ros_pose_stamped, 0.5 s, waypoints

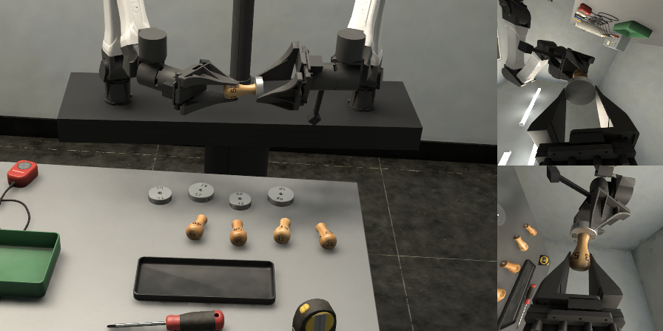R 342 -36 239, 55 83 1, -5 3 100, 33. L 339 22 242, 8 -100 2, 91 6 -40, 53. Camera 1859 -113 1035, -84 7 -54, 4 100 5
right_pose: {position: {x: 0.3420, y: -0.0358, z: 0.2390}, orientation: {x: 0.185, y: 0.680, z: 0.673, w: 0.224}}
right_gripper: {position: 0.0333}
left_pose: {position: {x: 0.3394, y: 0.0224, z: 0.2418}, orientation: {x: 0.359, y: 0.601, z: -0.583, w: 0.412}}
left_gripper: {position: 0.0525}

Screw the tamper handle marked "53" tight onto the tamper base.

right_pose: {position: {x: 0.3400, y: -0.0352, z: 0.2326}, orientation: {x: 0.183, y: 0.690, z: 0.666, w: 0.219}}
right_gripper: {position: 0.0286}
left_pose: {position: {x: 0.3347, y: 0.0226, z: 0.2342}, orientation: {x: 0.601, y: 0.357, z: -0.323, w: 0.638}}
left_gripper: {position: 0.0476}
